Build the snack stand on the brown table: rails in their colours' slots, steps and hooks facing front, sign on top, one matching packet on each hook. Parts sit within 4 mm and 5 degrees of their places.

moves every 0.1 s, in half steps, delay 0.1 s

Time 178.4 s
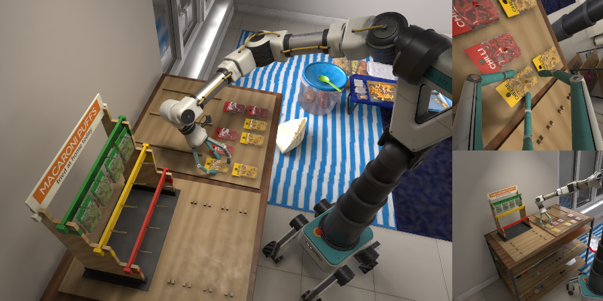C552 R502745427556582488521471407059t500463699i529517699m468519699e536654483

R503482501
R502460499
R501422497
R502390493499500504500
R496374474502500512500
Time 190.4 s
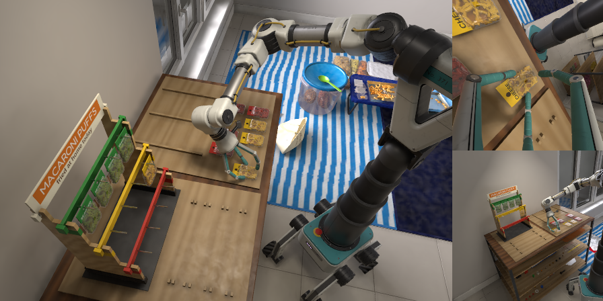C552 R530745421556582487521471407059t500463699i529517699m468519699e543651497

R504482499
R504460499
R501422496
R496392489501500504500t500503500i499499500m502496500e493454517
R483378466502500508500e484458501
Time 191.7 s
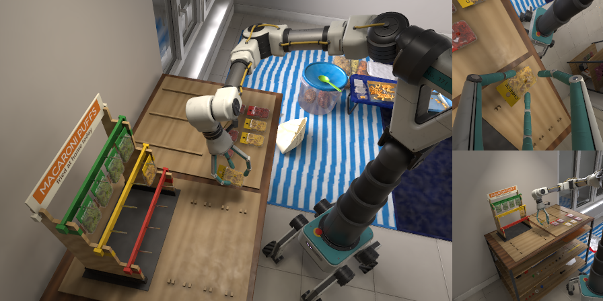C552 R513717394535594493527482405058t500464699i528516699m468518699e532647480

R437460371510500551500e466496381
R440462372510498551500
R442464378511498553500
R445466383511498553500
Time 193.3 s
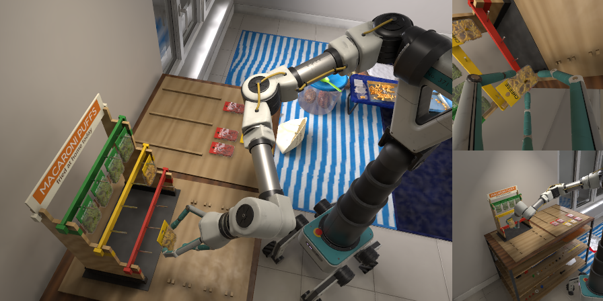C552 R471700329433573513520534408058t500464699i528516699m468518699e530644411

R409502504503496516500e504496486
R420504511
R437502512
R461500508
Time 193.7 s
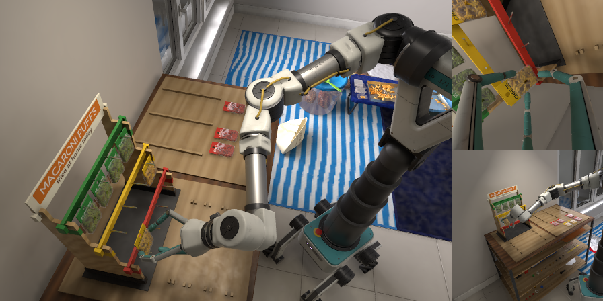C552 R456700328426565514517539409058t500464699i528516699m468518699e531643407

hold
R496498501
hold
R503498501501500502500
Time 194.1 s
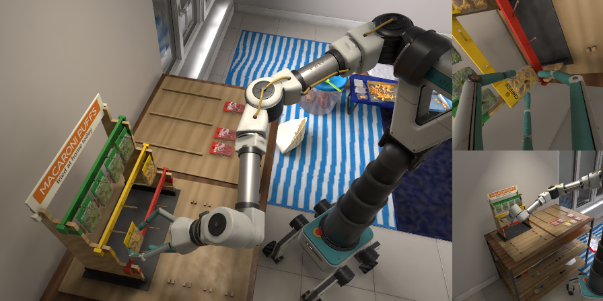C552 R451701329425565513517539409058t500464699i528516699m468518699e531643407

hold
hold
R504496499
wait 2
R494498502
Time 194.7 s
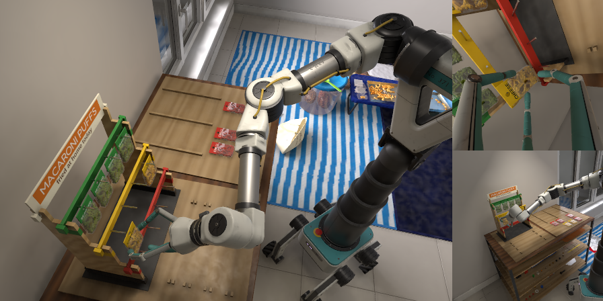C552 R451701329425564514517539409058t500464699i528516699m468518699e531643407

R484500503497498499500
R473502507
R466502507
R465502507
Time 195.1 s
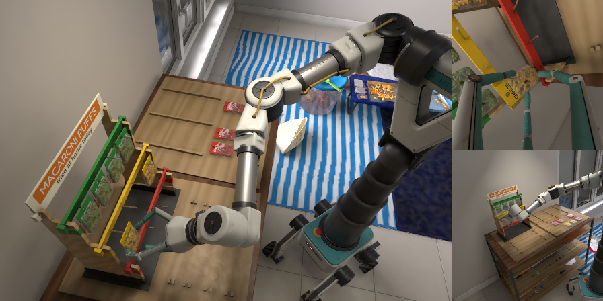C552 R448701330425565513518538409058t500464699i528516699m468518699e531643407

R466504507
R475506506
R485508505
hold
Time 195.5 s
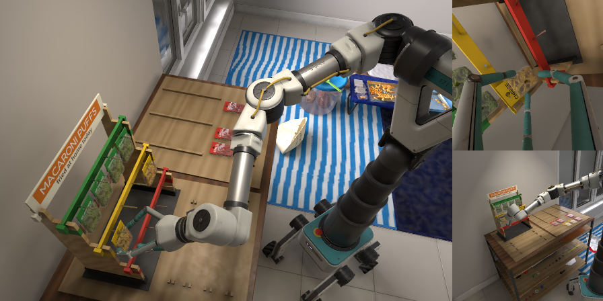C552 R442703331425565512518538409058t500464699i528516699m468518699e531643406

hold
R502498499t500502500m504497499
hold
hold
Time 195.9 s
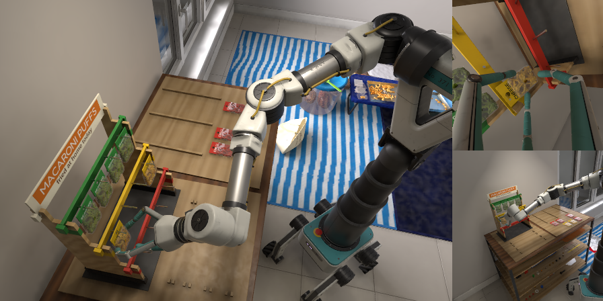C552 R442703331425565512518538409058t500463699i528516699m468518699e532643406

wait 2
Rt500501500m501499500
Rt500501500m500500501
Rt500499500i501501500m499500500
Rt500498500i502501500m499501500
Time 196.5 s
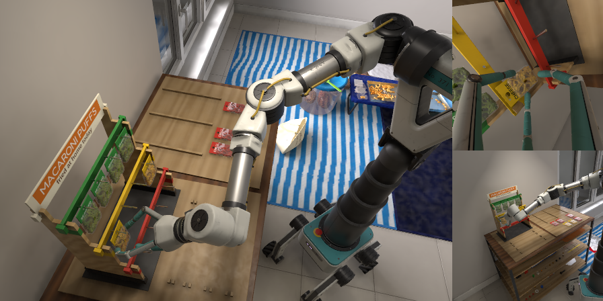C552 R441703331425565512518538409059t500463699i528516699m468518699e532643406

Ri505503500m498501499
Rm499501500
hold
hold
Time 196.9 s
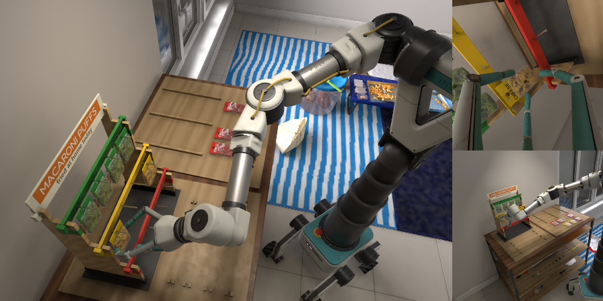C552 R441703331425565512518538409064t500461699i532519699m466519699e532643406

Ri501501501
hold
hold
R516486497
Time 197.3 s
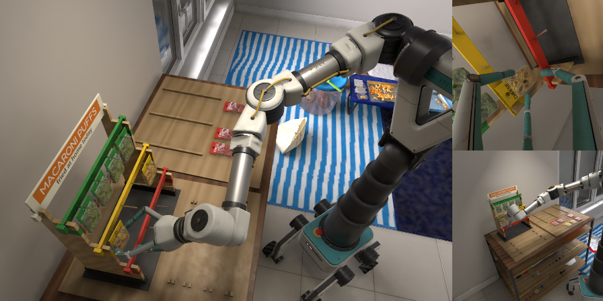C552 R441703331425565512518538409065t500461699i534520700m466519699e532643406

R530476495
R558460490
R584454488500502500500
R613468485501502496500e494494513
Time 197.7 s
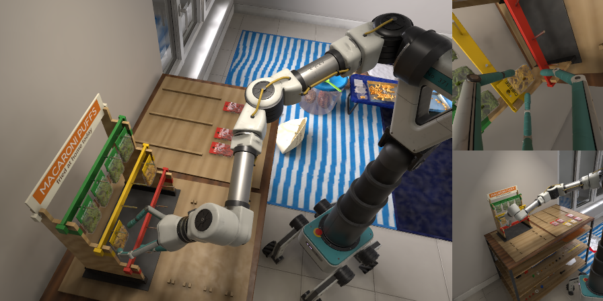C552 R445701330425565512518538409065t500461699i534520700m466519699e531643407

R633488489499504490500t500497500i502501500m497502500e496502514
R636508513498504480500t500495500i504502500m496503500
R630518544494504468500
R606518579493504458500m498501500
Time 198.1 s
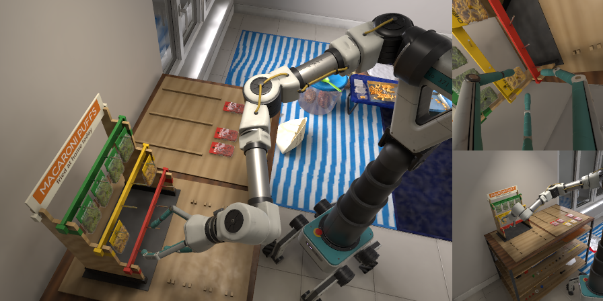C552 R463698329428568512519536409070t500458699i536521700m464521699e530643410

R584516603490502451500
R565514618492502448500
R560514626491502446500e480504639
R557514631491502446500e487500643
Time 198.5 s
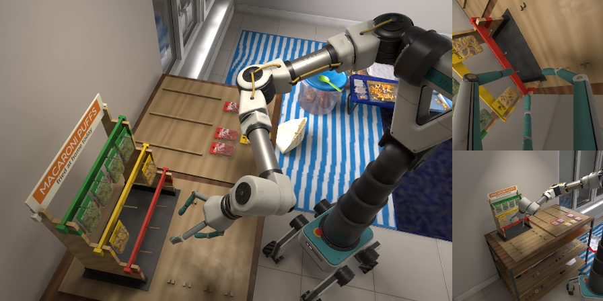C552 R479702342445583509525527407074t500456699i538522700m462522699e526646427

R558514635489502447500e495500649
R559514638489502447500e504498650
R562516640490502449500e513494649
R562516640490500451500
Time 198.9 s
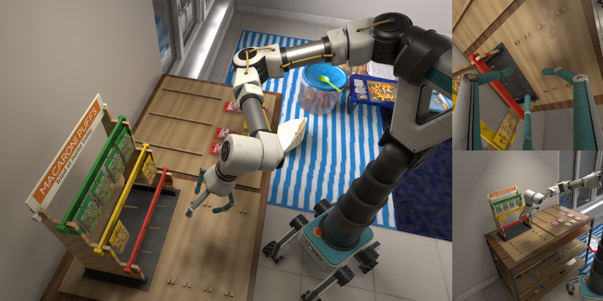C552 R489706363471596505530514406074t500456699i538522700m462522699e524646450

R561518638490500451500
R561518638491500452500
R561518638492500454500
R562518640493500458500
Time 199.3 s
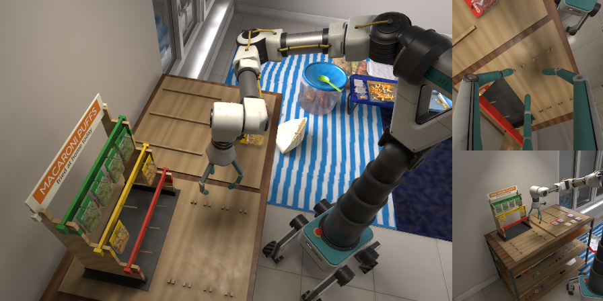C552 R500709384497600499532500405074t500456699i538522700m462522699e528644473

R564520639493500460500
R564520639493502460500
R564520639494502462500
R563520637493502465500
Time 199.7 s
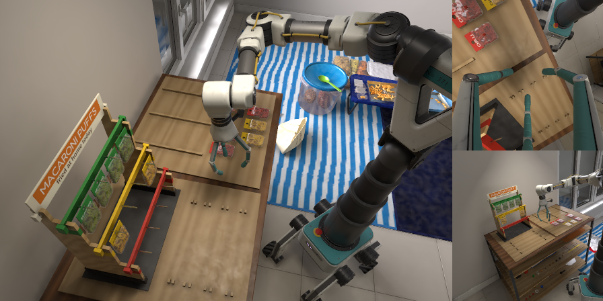C552 R511713406519598495530489405074t500456699i538522700m462522699e536640493

R563520637493500466500
R566522638494500468500
R566522638495500470500
R566522638495500472500
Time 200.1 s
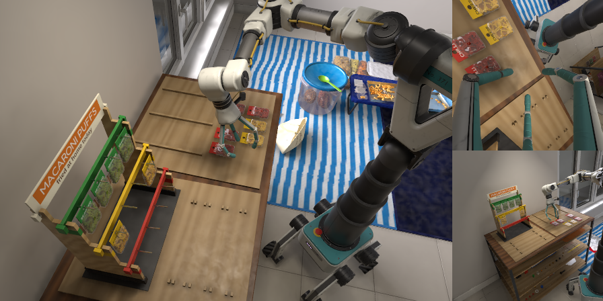C552 R522716428537593491527480406074t500456699i538522700m462522699e546632509

R565524637496500476500
R562536627495500478500
R556552616496500480500
R544572591498500486500
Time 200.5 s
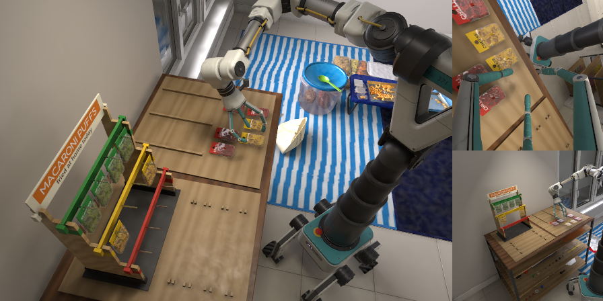C552 R532720449549586489524474406074t500456699i538522700m462522699e555622519

R531588564499500490500
R520586536
R512572517
R506546506
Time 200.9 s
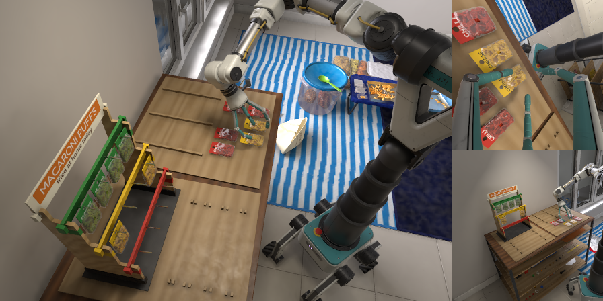C552 R538732461556582487522471407074t500456699i538522700m462522699e557622520

hold
hold
hold
hold
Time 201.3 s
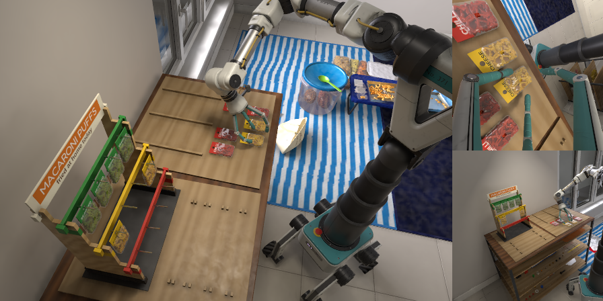C552 R539738462556582487522471407074t500456699i538522700m462522699e556624519

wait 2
R502510499
R502524499502500499500t500503500i497499500m502499500
R504536499t500505500i496497500m504498500
R504538499t500505500i496497500
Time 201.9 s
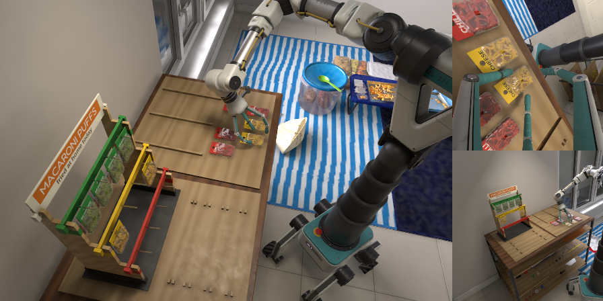C552 R539741462556582488522471407072t500458699i537521700m463521699e556625519

R504528499500500500500t500505500i496497500m504498500
Rt500505500i495498500m504497500
Rt500501500i499500500m500499500
Rt500502499i497498499m503497499
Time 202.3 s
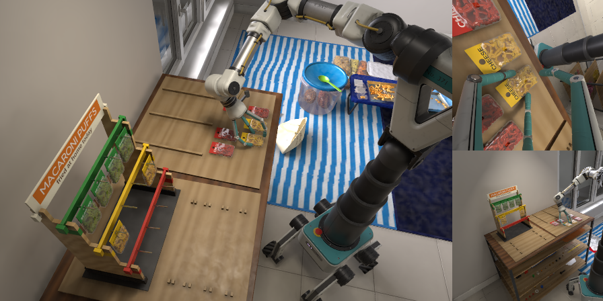C552 R539745462556582488521471407061t500463700i531518700m467520699e554628518

R504500499
Rt500503500i497498500m504496500
Ri498499500
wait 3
R504482499
R504460499
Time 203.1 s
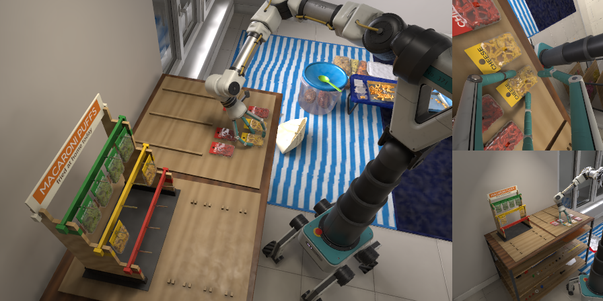C552 R539745462556582488521471407057t500464699i528516699m468519700e554628518

R501422496
R496392487501500502500
R483380461500500506500
R470388432502500512500
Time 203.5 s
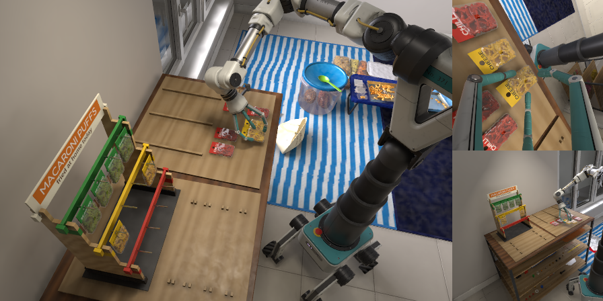C552 R538734461555582488522472407057t500464700i528516699m469519700e556624520

R454414403504500518500
R443438382505500522500
R439456370506500525500e452546455
R437464365505500530500
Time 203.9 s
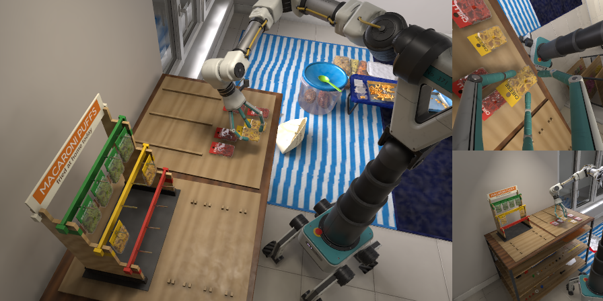C552 R531721447548587490524476406057t500464700i528516699m469519700e555623519

R437466365506500532500m501496499
R439466364507500535500
R439468362508500537500
R439468362508500539500
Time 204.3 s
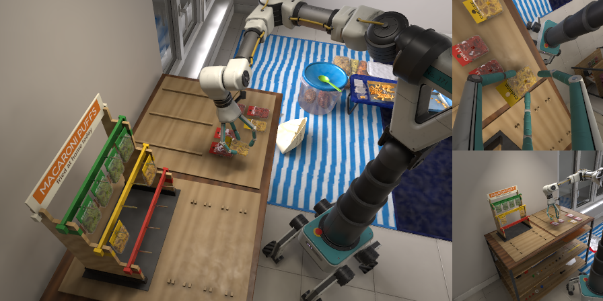C552 R519717426532594493528484405058t500464700i528516699m468518699e546631509

R439466362507498542500
R441466363508498544500m503498500
R441468363508498546500
R444470365509500548500
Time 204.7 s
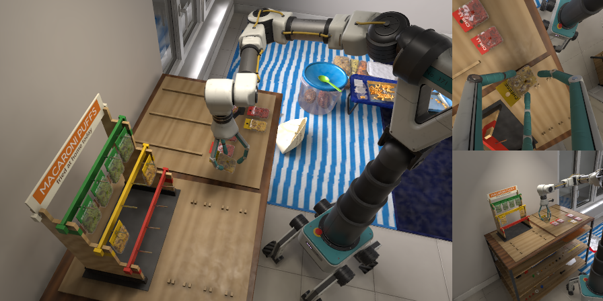C552 R508712405511599498531495405058t500464700i528516699m468519699e536640493

R444470365510500549500
R444470367508500552500
R447472370509498554500e467518372
R448472372509498554500
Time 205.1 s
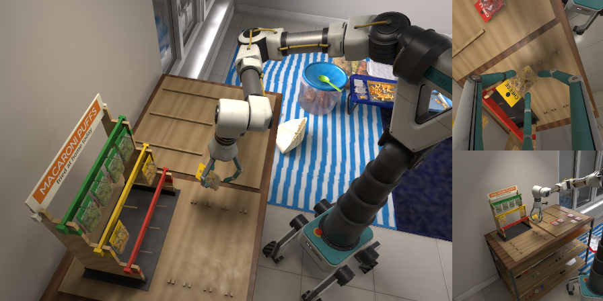C552 R497708384485599503531508405058t500464700i528516699m468519700e529646473

R450474377511498553500
R451476381511500553500
R452478385509500554500
R454480389509498554500
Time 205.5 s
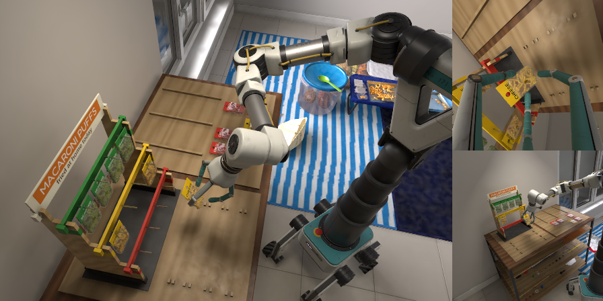C552 R486704366458590509528522406058t500464700i528516699m468519700e525648452

R449482395509498554500
R442484405510498551500
R426488427508498544500
R413494452507498535500e505490444
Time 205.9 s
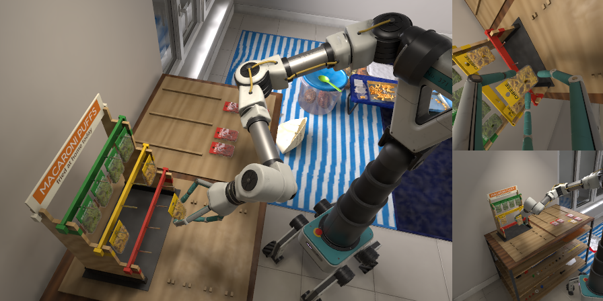C552 R476701350435575513520533408058t500464700i528516699m468519700e526649433

R406500482504498524500
R408502500
R421504509501500508500
R437502512
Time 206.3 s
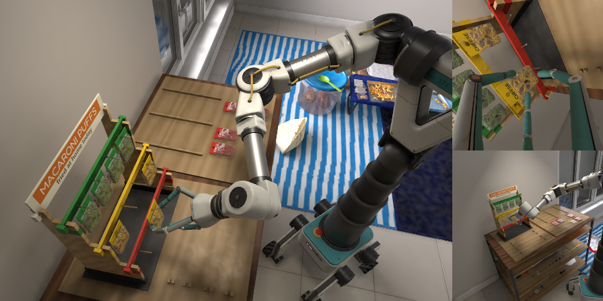C552 R461701346426566514516538409058t500464700i528516699m468519700e526647426

R460500507
hold
hold
hold
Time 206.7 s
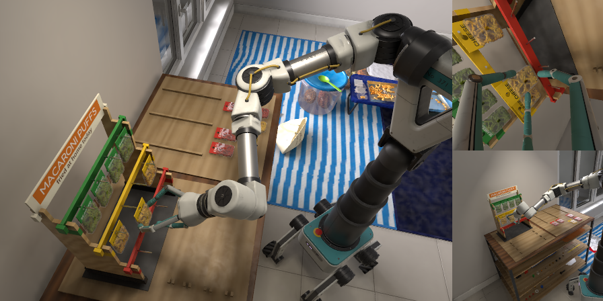C552 R454701347425565515515538409058t500464700i528516699m468519700e526647426

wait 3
R495498504
R485498505498500501500
R475500508
R469502508
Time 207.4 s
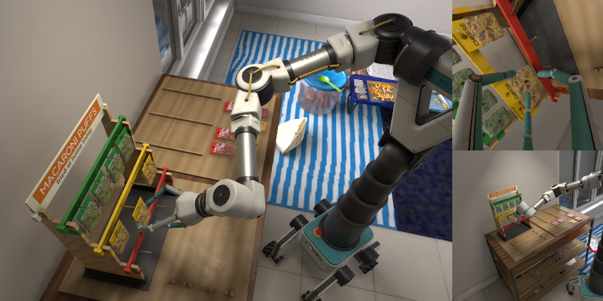C552 R452701347425565514516538409058t500464700i528516699m468519700e526647426

R467502509
R468504506
R476504504
R488506502
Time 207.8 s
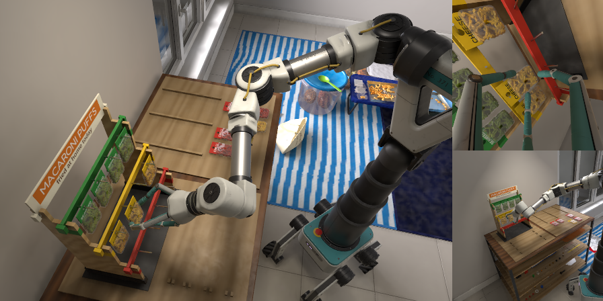C552 R447702349425565514515538409058t500464700i528516699m468519700e526646426

R496504501
hold
hold
hold
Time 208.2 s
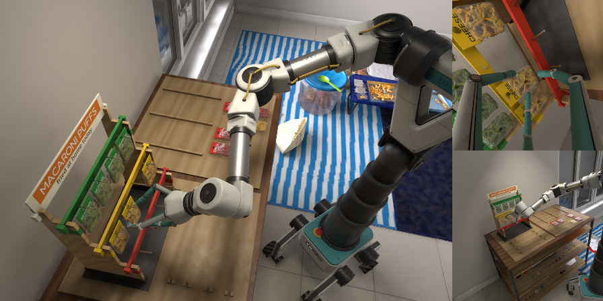C552 R445703349425565514515538409058t500464700i528516699m468519700e526647426

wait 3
Rt500501500m502498500
Rt500501500m501500500
Rt500499500i501501500m499501500
Rt500498500i502501500m498501500
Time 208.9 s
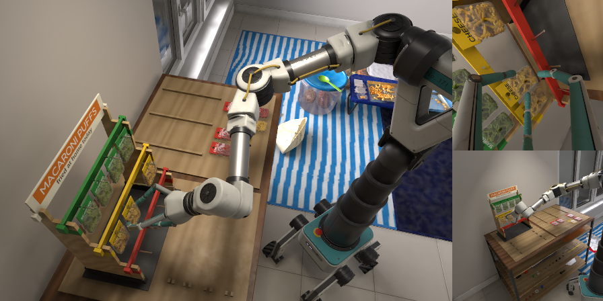C552 R445703349425565514516538409058t500464700i528516699m468519700e526647426

Rt500495500i506503500m496502500
Ri506504500m497501500
Ri505503500
hold
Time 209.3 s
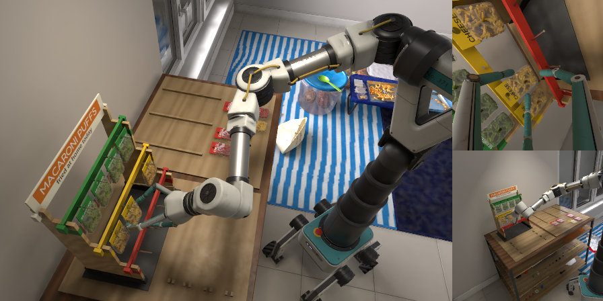C552 R445703349425565514516538409068t500459700i534519699m464521700e526647426

hold
hold
R514488498
R528478495
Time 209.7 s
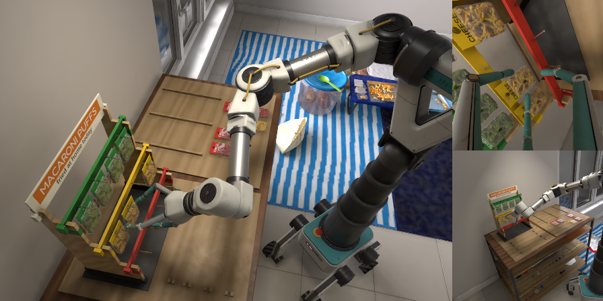C552 R445703349425565514516538409069t500459700i535520699m464521700e526647426

R553462489
R578452487e496486506
R604464483501500496500e497492505
R624484487499500492500t500497500i503502501m498501500e501504504
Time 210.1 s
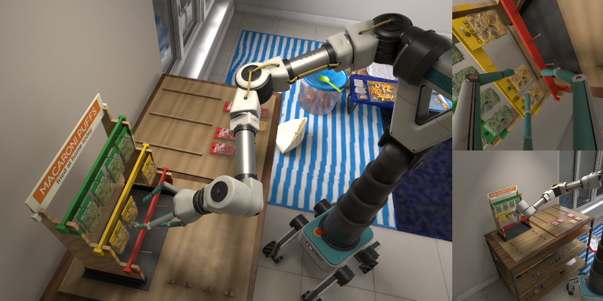C552 R453698347425565513516537409069t500459700i535520699m464521700e526646427

R632508506498500482500e502518520
R628518532496500474500m498501500e500520546
R609518566495502464500
R589516593492502456500
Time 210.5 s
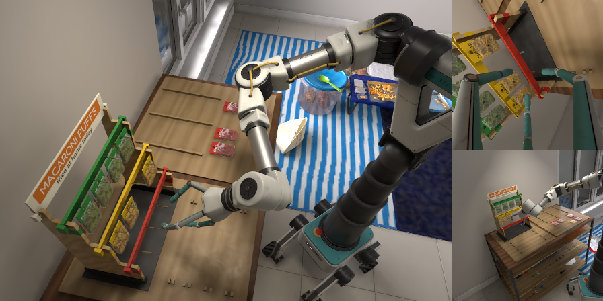C552 R473700349431572512520534408074t500456700i538522700m463521700e526647430

R571512609490502451500
R560512619490502449500
R555510625490502449500
R556512627490500449500
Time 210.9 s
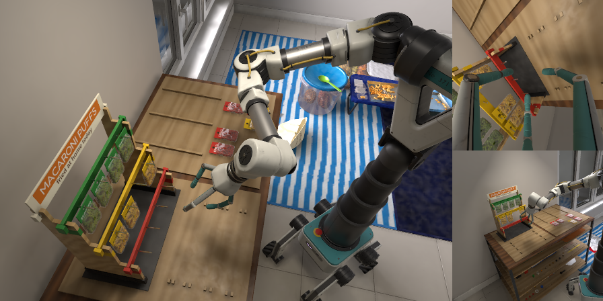C552 R486703365452587508526524406074t500456700i538522700m462522700e525648447

R557512631490500451500
R558514633490500451500e528470644
R558514633491502452500e535464642
R558516633491502452500e542458638
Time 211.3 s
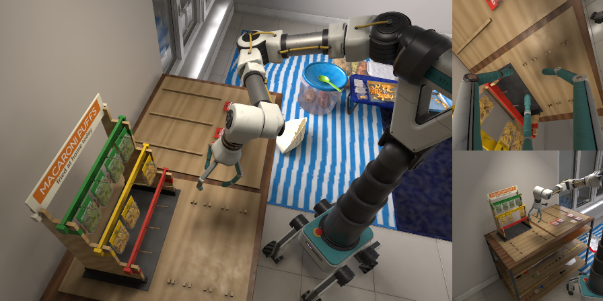C552 R496707386476597503531511406074t500456700i538522700m462522700e528646470

R559516632492502454500e549454633
R559516632492500456500
R560518634493500458500
R559518632493500460500
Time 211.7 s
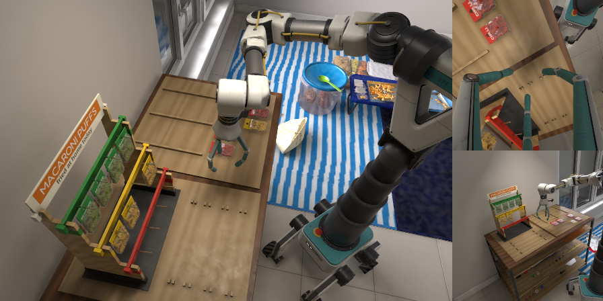C552 R506710406500600499532499405074t500456700i538522700m462522700e535639491

R560518634494500462500
R559518632493500465500
R559518632493502465500
R559520632493502466500
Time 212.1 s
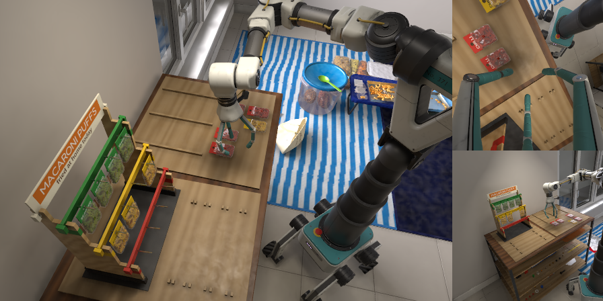C552 R516713427521598495530489405074t500456700i538522700m462522700e545631508

R560520634494502468500
R562520633495500470500
R562520633495500472500
R562520633496500474500
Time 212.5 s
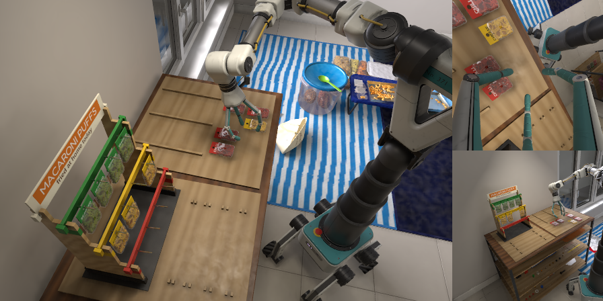C552 R526716448537592491527480406074t500456700i538522700m462522700e555621519

R561520631496500476500
R561524630495500477500
R558536620496500480500
R551554607496500482500
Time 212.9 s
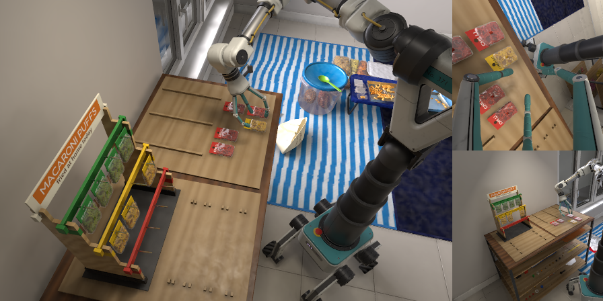C552 R536720468549586489524474406074t500456700i538522700m462522700e564612525

R541574581498500488500
R530588555499500492500
R519582532
R509568516501500497500
